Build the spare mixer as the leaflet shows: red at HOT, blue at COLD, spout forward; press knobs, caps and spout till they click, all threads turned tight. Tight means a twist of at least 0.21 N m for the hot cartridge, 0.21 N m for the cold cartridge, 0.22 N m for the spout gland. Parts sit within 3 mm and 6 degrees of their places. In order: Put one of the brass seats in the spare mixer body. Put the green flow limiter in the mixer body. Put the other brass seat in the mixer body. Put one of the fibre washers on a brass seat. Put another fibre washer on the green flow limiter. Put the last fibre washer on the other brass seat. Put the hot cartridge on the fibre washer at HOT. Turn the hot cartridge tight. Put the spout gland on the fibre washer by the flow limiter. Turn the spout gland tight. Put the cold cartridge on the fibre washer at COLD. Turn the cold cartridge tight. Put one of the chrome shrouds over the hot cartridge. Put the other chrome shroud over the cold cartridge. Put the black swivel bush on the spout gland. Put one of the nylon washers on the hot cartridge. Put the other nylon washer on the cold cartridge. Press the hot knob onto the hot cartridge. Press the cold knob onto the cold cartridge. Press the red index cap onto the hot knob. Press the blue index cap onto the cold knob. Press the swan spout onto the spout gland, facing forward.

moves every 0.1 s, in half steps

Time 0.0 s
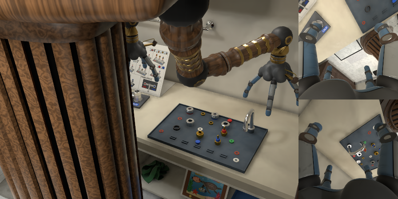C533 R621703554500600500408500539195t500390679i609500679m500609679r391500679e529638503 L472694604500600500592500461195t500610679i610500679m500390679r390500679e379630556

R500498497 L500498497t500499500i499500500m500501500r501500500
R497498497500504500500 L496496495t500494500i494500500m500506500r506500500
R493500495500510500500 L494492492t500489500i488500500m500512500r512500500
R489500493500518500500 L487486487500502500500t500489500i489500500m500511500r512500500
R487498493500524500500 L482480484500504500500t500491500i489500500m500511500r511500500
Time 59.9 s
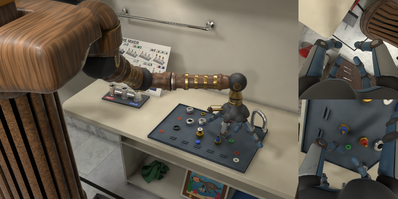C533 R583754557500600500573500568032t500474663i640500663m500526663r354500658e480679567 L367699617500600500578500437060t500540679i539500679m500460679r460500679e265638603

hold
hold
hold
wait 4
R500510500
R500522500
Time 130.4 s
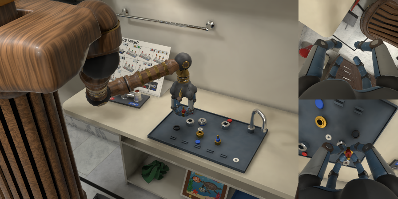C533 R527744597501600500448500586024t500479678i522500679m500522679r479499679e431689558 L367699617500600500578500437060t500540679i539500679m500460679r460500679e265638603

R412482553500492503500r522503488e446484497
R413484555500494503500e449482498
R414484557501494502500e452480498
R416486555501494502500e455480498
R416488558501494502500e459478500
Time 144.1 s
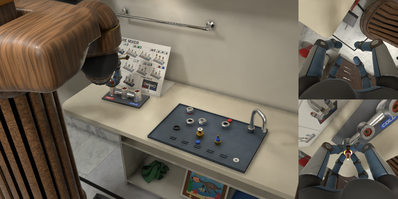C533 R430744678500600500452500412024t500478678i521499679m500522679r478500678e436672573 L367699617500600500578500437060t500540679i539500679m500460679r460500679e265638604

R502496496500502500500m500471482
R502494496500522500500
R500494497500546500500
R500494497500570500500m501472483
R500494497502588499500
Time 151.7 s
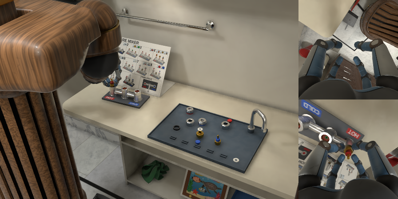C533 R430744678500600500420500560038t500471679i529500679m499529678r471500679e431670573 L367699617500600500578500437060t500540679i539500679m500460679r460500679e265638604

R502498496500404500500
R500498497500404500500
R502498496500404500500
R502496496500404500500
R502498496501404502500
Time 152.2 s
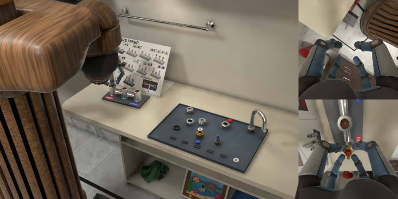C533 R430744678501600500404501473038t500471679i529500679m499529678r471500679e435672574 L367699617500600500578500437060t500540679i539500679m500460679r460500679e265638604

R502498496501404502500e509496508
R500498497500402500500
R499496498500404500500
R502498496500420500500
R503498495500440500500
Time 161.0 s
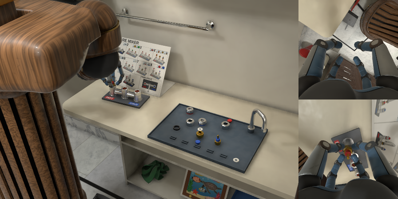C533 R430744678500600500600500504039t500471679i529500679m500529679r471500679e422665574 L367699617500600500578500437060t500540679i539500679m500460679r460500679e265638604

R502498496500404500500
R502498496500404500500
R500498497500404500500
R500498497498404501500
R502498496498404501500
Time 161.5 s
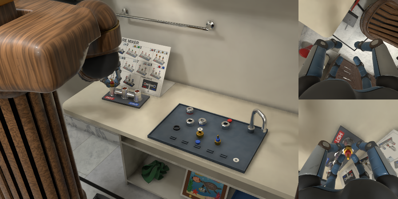C533 R430745679501600500557500582039t500471679i529500679m500529679r471500679e426667574 L367699617500600500578500437060t500540679i539500679m500460679r460500679e265638604

R502498496501404502500
R502498496501404502500
R502496496500404500500e512492508
R502496496500404500500
R500498497500404500500
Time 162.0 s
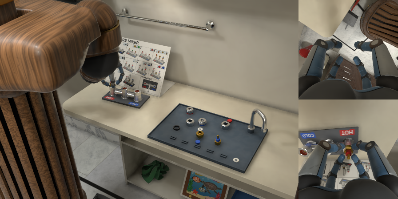C533 R430744678500600500468500595039t500471679i529500679m500529679r471500679e428669573 L367699617500600500578500437060t500540679i539500679m500460679r460500679e265638604

R502500496500404500500
R502498496500404500500
R502498496500404500500
R500496497500404500500
R500496497500404500500
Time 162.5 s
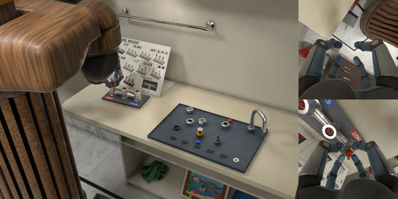C533 R430745678500600500405500532039t500471679i529500679m500529679r471500679e433671573 L367699617500600500578500437060t500540679i539500679m500460679r460500679e265638603

R502498496500404500500e510492510
R502498496500404500500
R499498496500404500500
R502498496500404500500
R502498496498404501500
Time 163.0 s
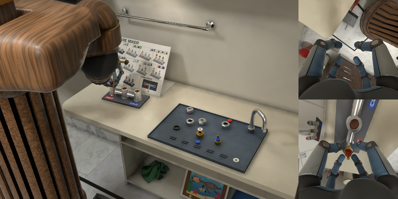C533 R430745678501600500417501444039t500471679i529500679m500529679r471500679e436672574 L367699617500600500578500437060t500540679i539500679m500460679r460500679e265638603

R502498496498412501500
R502498496501430502500
R500498497501454502500
R500496497501478502500
hold
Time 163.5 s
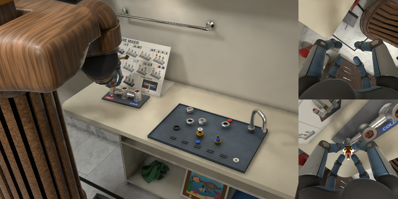C533 R430744679500600500460500408039t500471679i529500679m500529679r471500679e439672574 L367699617500600500578500437060t500540679i539500679m500460679r460500679e265638603

hold
hold
Rt500505500i495500500m500495500r504500500
hold
Rt500505500i495500500m500495500r504500500
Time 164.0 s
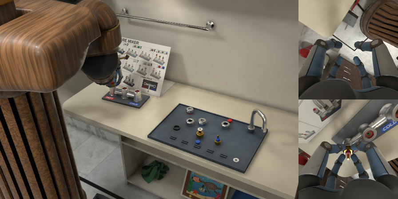C533 R430744679500600500460500408030t500475679i525500679m500525679r474500679e439672574 L367699617500600500578500437060t500540679i539500679m500460679r460500679e265638603

Rt500505500i494500500m500495500r505500500
Rt500505500i495500500m500495500
Rt500501500i499500500m500499500r505500500
Rt500507496i490500494m500489494r509500495
Rt500514491i479500487m500478487r520500488
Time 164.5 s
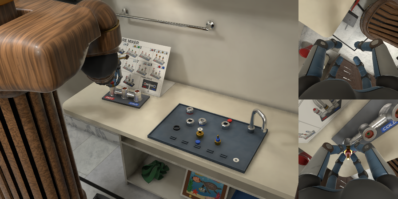C533 R430745678500600500460500408024t500478679i522499679m500522679r477500679e439672574 L367699617500600500578500437060t500540679i539500679m500460679r460500679e265638603

Rt500516491i477500486m500476486r522500487
Rt500513492i480501488m501479488r519500489
R502496496500512500500t500513493i480501489
R500496497500536500500
R500496497500562500500e485486507
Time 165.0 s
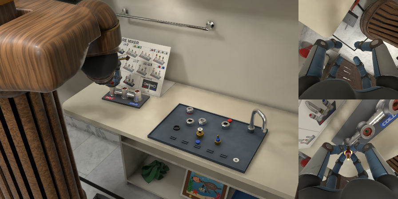C533 R430745679500600500443500418023t500479678i521499678m500522679r477500678e438672574 L367699617500600500578500437060t500540679i539500679m500460679r460500679e265638603

R500496497500582500500t500514492i479501488m501478487r520499488
R500496497502594499500t500516491i476501486m501475485r523499486
R502496496502600499500t500518490i473502484m500473483r525499485
R502496496500600500500t500518489i472502483m500471482r526499484
R500496497500600500500
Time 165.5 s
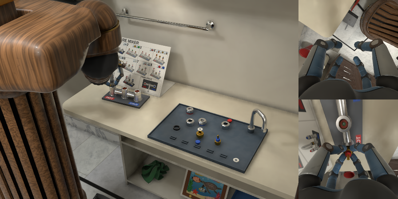C533 R430745678500600500400500494023t500480678i521499678m499522678r478500678e434672573 L367699617500600500578500437060t500540679i539500679m500460679r460500679e265638604

R500496497500600500500r526498484
R500496497500600500500
R502496499500600500500e485478510
R502496499500600500500
R502496499502600499500
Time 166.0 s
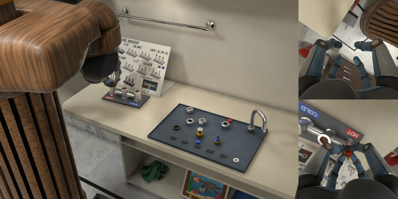C533 R430745678500600500438500578023t500479678i521499678m500521678r478500678e430670573 L367699617500600500578500437060t500540679i539500679m500460679r460500679e265638604

R503496497502600499500
R503496497500598500500
R503496497500598500500
R503496497500600500500
R503496497500600500500
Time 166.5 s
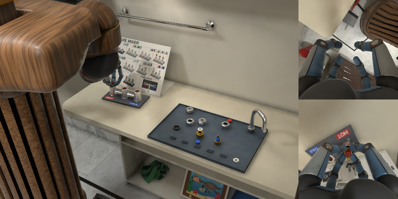C533 R429745678500600500527500596023t500479678i521499678m500521678r478500678e427669573 L367699617500600500578500437060t500540679i539500679m500460679r460500679e265638604

R503496497500600500500
R503496497500600500500i473504483m501472483r526498484e489478509
R502496496500600500500
R502496496500598500500
R502496496500596500500
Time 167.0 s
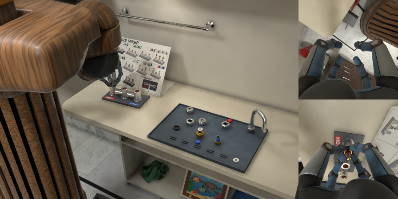C533 R430745679499600500594500534022t500479678i521498678m500521678r478500678e424666574 L367699617500600500578500437060t500540679i539500679m500460679r460500679e265638604

R502496496500594500500
R502496496499594498500
R502496496500596500500
R502496496500592500500i472508483m497473483r526494484
R502496496500576500500i472511483r526491484
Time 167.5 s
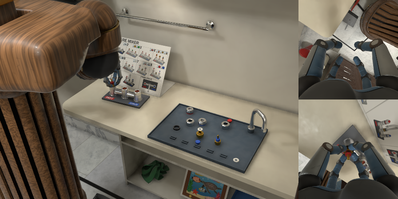C533 R429745678500600500587500451021t500479678i521493678m505520678r478505678e421664574 L367699617500600500578500437060t500540679i539500679m500460679r460500679e265638604

R503496497500554500500i472514483m492474484r526489484
R503496497500530500500i472516483r526487484
Ri472517483m489474484r526485484
Ri472518482r526484483
Ri472519482m488474483r526483483
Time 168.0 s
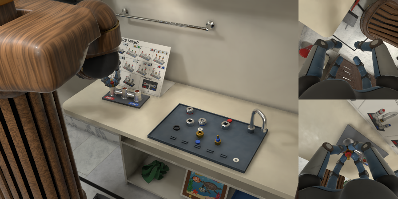C533 R429745679500600500577500437021t500479678i521493678m506520678r478505678e421664574 L367699617500600500578500437060t500540679i539500679m500460679r460500679e265638604

R503496497500506500500t501518490i472520482m487474483r527482483
R503496497500516500500
R502496496500522500500t501518490i472521482m487473483r527481482
R502496496500518500500
Rt501518490m486473483
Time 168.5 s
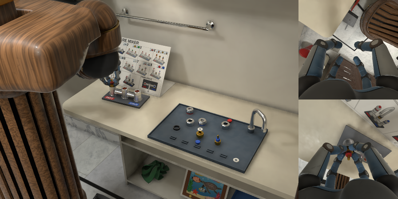C533 R429745679500600500570500429022t500481677i520496678m504523679r486486673e421663574 L367699617500600500578500437060t500540679i539500679m500460679r460500679e265638604

R505498493t501516491i473519482m486471482r519501489
Rt501513493i476516484r515515492
R499502486499504498500t501515491i487502492m491466477
R499502486499514498500t501516491i490496495m492467478r517515491
R499502486497520500500t501516491i490495495m491468479r517515490
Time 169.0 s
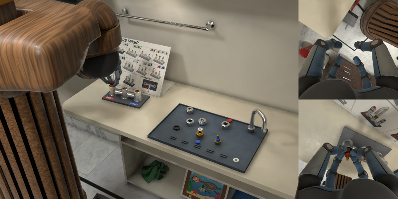C533 R430744680500600502564501424021t500481677i511510674m500522679r486485673e421663574 L367699617500600500578500437060t500540679i539500679m500460679r460500679e265638604

R499502486497514500500
R497504487t501513493i495495498m490472482r515516492
Rt501508495i501494501m491478486r510517494
Rt501504497i506492503m493484491r505518497
Rt500502498i504496502m496491495r502512499
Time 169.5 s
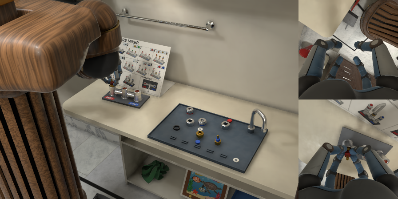C533 R430744680501600501561501421021t500481677i514504675m501522679r486485673e420663574 L367699617500600500578500437060t500540679i539500679m500460679r460500679e265638604

Rt500501500i500501500m499497499r501504500
Rt500501500i497504498m499500500r499500500
Rt500499500i498504498m499501500
Ri500502499m498502500r498500501
Rt500498500i502501500m499503500r497500501
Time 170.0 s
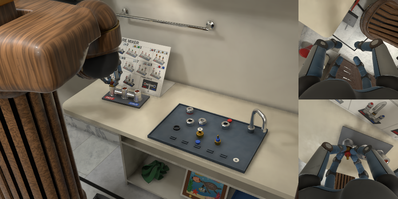C533 R430744679501600501561500421026t500478678i515507675m501524679r484485673e420663574 L367699617500600500578500437060t500540679i539500679m500460679r460500679e265638604

Rt500494500i509500501m499507500r492503502
Rt500488500i518496503m499511499r485504503
Rt500487501i521495504m499508500r485508504
Rt500494501i514494503r490511503
Ri504496501r496509502
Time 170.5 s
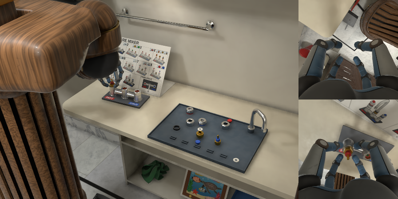C533 R430745679500600500561500421049t500465679i535502678m500534679r468496678e420663574 L367699617500600500578500437060t500540679i539500679m500460679r460500679e265638604

Ri499498501r498506501
hold
hold
R502498496500496500500m500499500
R502498496500478500500t500505500i495499500m500495500r504501500e506490508
R502498496500456500500
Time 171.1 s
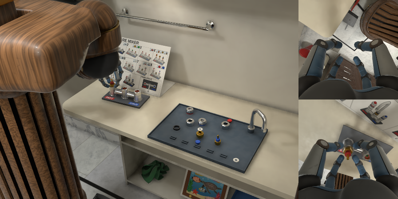C533 R430745679500600500567500426046t500467679i533500679m500532679r467500679e420663574 L367699617500600500578500437060t500540679i539500679m500460679r460500679e265638604

R500496497500434500500t500501500i499500500m500499500r501500500
R502498496500420500500t500505498i492500497m500492497r507500498
R502498496501416502500t500501500i499500500m500499500r501500500
R502498496501418502500t500503499i495500498m500495498r504500499
R500498497500432500500t500499501i502500501m500503501r499500501
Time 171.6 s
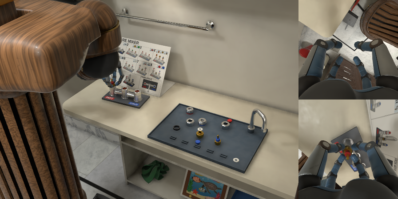C533 R430745679500600501599500488035t500472678i527500678m500527678r472500678e422665574 L367699617500600500578500437060t500540679i539500679m500460679r460500679e265638604

R501498494500450500500r499500501
R501498494498474501500
hold
R502496499500500500500
hold
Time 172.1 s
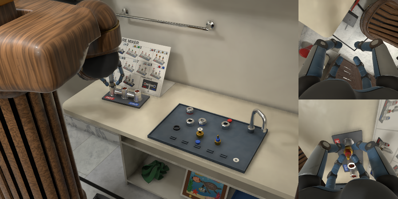C533 R430745679500600500599500512038t500471679i528500679m500529679r471500679e423665574 L367699617500600500578500437060t500540679i539500679m500460679r460500679e265638604

hold
R502498496
Rt500505500i496500500m500496500r505500500
hold
Rt500505500i495500500m500495500r505500500
Rt500501500i495500500m500495500r505500500
Ri495500500m500495500r505500500
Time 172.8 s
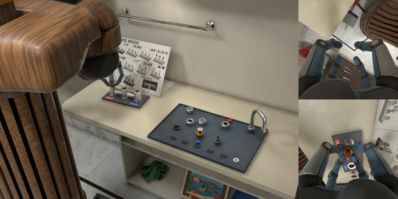C533 R430745679500600500599500512029t500475679i524500679m500524679r476500679e423665574 L367699617500600500578500437060t500540679i539500679m500460679r460500679e265638604

Rt500499500i495500500m500499500r501500500
Rt500505498i495500497m500494497r506500497
Rt500514493i484500491m500484491r517500490
Rt500517491i480500487m500479488r522500487
Rt500515492i480500488
R502498496500510500500t500516491i477500486m499478487r524500486
R502498496500526500500t500518490i475500485m499476485r526500484
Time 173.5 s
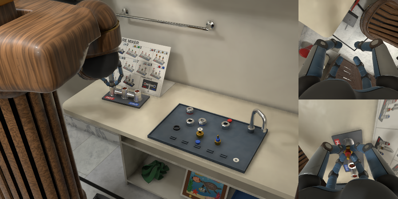C533 R430745678500600499600500507025t500477679i521499678m501522678r479501678e424665574 L367699617500600500578500437060t500540679i539500679m500460679r460500679e265638604

R500498497503536500500t500520489i473500483m498473483r529499482
R500496497503536500500i473501483r527498483
R502496499500528500500i473503483m494473483
R502496499r526495484
hold
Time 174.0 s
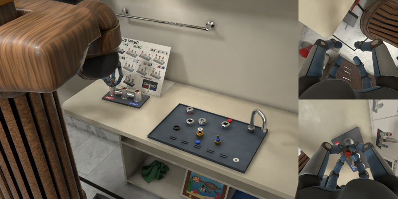C533 R430745678500600499599500485025t500477679i520497678m504522678r480504678e423665574 L367699617500600500578500437060t500540679i539500679m500460679r460500679e265638604

Ri474506484m491473484r527493484
hold
R502496496502508499500i474507483m490473483r527492483e498490504
R502496496502518499500
R500496497501520502500i474509483r527491483
Ri474510484m489473483r527489483
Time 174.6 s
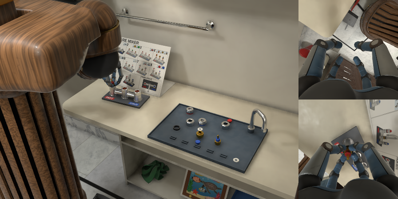C533 R430745679500600499597500475024t500478678i520496677m504522678r480505678e422664575 L367699617500600500578500437060t500540679i539500679m500460679r460500679e265638604

R502496496502504499500
Rt501519489i475512484m487473483r527487483
hold
R502496496503508500500t501519489i475513484r527486483
R502496496501520502500
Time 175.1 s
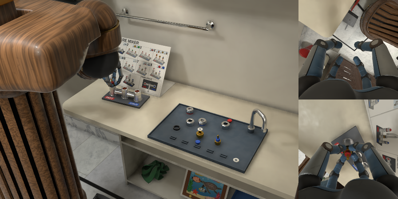C533 R430745679500600500596500473024t500478678i520496678m504521678r479504678e422664574 L367699617500600500578500437060t500540679i539500679m500460679r460500679e265638604

R502496496500522500500t501519489i475515484m486473483r527484482
hold
R500496497t501519489i474517483m496477485r527482482
Rt501519489i474518483m498477486
hold
Rt500510495i485507492m499488494r515492492
Rt500500499i499500500m500499500r501500500
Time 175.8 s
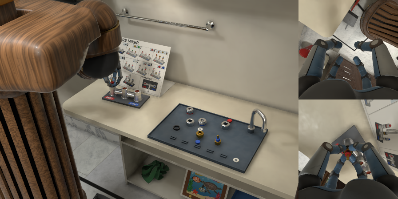C533 R430745679500600499594500465022t500478678i520495678m495520677r480505678e422664575 L367699617500600500578500437060t500540679i539500679m500460679r460500679e265638604

Rt500499500i501500500m500501500r499500500
Rt500499500i502501500m500501500r499499500
Rt500498500i502501499m500502499r498499499
Ri502501499m500502499r498499499
Rt500491500i510503500m502510500r490497500
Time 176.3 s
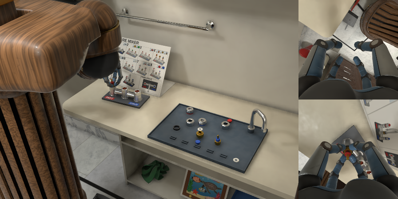C533 R430745679500600500593500464028t500475679i523495677m495523677r476506678e422664575 L367699617500600500578500437060t500540679i539500679m500460679r460500679e265638604

Ri510504501m503510501r489495500
Ri509503501m504509501r492496500
Ri504502501m503504501r496498501
Rm502502501r499499501
hold
Ri501501500
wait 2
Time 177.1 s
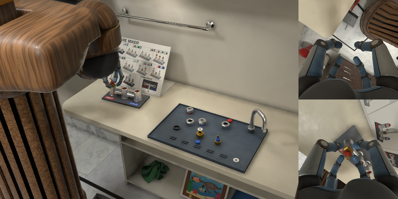C533 R430745679500600500593500464048t500466679i534500679m500534679r466500679e422664575 L367699617500600500578500437060t500540679i539500679m500460679r460500679e265638604

R502480496500498500500t500498500i502500500m500502500r498500500
R501458494500496500500
R505436491500494500500
R515430483500490500500
R541446459500488500500
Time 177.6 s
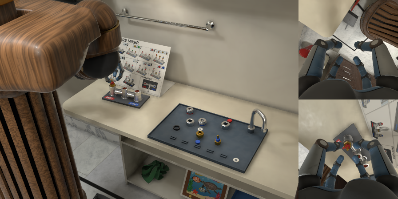C533 R431733677500600500595500469051t500465679i535500679m500535679r464500679e418664573 L367699617500600500578500437060t500540679i539500679m500460679r460500679e265638604

R568472435500488500500e488546466
R582494423499488498500e497554461
R583502422497488500500
R582506420497488500500
R583508422497486500500
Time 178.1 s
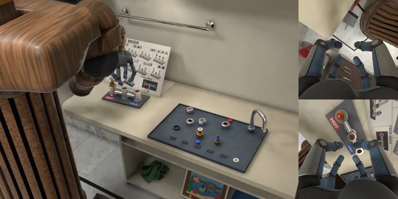C533 R451730658500600502598501480051t500464679i536500679m500535679r464500679e416680561 L367699617500600500578500437060t500540679i539500679m500460679r460500679e265638604

R581510422496486498500
R581510422497488500500
R583512422497488500500
R583512422497488500500e531538472
R583512422497488500500e518528478
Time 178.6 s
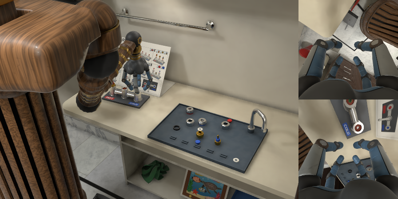C533 R473732638500600501600500493051t500464679i536500679m500535679r464500679e424694550 L367699617500600500578500437060t500540679i539500679m500460679r460500679e265638603

R582512423497488500500e500512487
R579514423497488500500e489498496
R579514423497486500500e485490504
R582514423499488498500e484484513
R582514423499488498500e487480519
